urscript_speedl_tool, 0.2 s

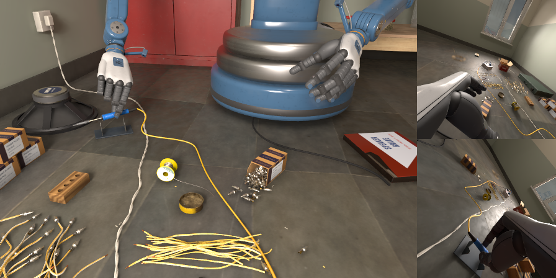R -319 399 970, -25 96 -15, 42 -3 -91, 3, tips 19 48 176, 23 81 178, 9 64 90, -14 61 80, -31 60 73. L 273 238 836, -82 57 -3, -4 0 100, 136, tips 21 15 175, 30 -148 177, 6 -149 178, -18 -150 173, -40 -147 146. Camera 480, 0 46 89, 100 -1 0

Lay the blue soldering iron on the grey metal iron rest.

speedl(in_tool([0.000, 0.000, 0.000, 0.00, 0.00, 0.00]), a=5) # right
rq_move(254) # right
set_thumb([0.000, 0.000, 0.000]) # right
set_index([0.000, 0.000, 0.000]) # right
set_middle([0.000, 0.000, 0.000]) # right
set_ring([0.000, 0.000, 0.000]) # right
set_little([0.000, 0.000, 0.000]) # right
speedl(in_tool([0.000, 0.000, 0.000, 0.00, 0.00, 0.00]), a=5) # left
rq_move(0) # left
set_thumb([0.000, 0.000, 0.000]) # left
set_index([0.000, 0.000, 0.000]) # left
set_middle([0.000, 0.000, 0.000]) # left
set_ring([0.000, 0.000, 0.000]) # left
set_little([0.000, 0.000, 0.000]) # left
